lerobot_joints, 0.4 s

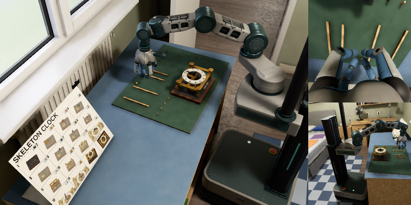R joints 39 -66 61 48 0 71 -30, 672 137 85, -2 0 -100, 54 84 -1, 21, tips 0 -20 157, 20 0 158, 0 20 157, -20 0 157. Torso joints 528. Base. Camera -13 1253 1139, 35 -62 -70, -87 -49 0
{"j1.pos": 39.0, "j2.pos": -66.1, "j3.pos": 61.2, "j4.pos": 48.3, "j5.pos": 0.1, "j6.pos": 70.6, "j7.pos": -30.2, "grip.pos": 13, "thumb_x.pos": 0.0, "thumb_y.pos": -20.1, "thumb_z.pos": 157.3, "index_x.pos": 19.7, "index_y.pos": 0.0, "index_z.pos": 157.6, "middle_x.pos": 0.0, "middle_y.pos": 19.6, "middle_z.pos": 157.5, "ring_x.pos": -19.5, "ring_y.pos": 0.0, "ring_z.pos": 157.5, "t1.pos": 528.4, "forward.pos": 0.0, "left.pos": 0.0, "turn_left.pos": 0.0}

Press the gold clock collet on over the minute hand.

{"j1.pos": 20.1, "j2.pos": -44.1, "j3.pos": 70.0, "j4.pos": 35.1, "j5.pos": 1.6, "j6.pos": 74.5, "j7.pos": -33.8, "grip.pos": 13, "thumb_x.pos": 0.0, "thumb_y.pos": -20.0, "thumb_z.pos": 157.9, "index_x.pos": 20.1, "index_y.pos": 0.0, "index_z.pos": 157.7, "middle_x.pos": 0.0, "middle_y.pos": 20.0, "middle_z.pos": 157.6, "ring_x.pos": -19.9, "ring_y.pos": 0.0, "ring_z.pos": 157.6, "t1.pos": 528.5, "forward.pos": 0.0, "left.pos": 0.0, "turn_left.pos": 0.0}
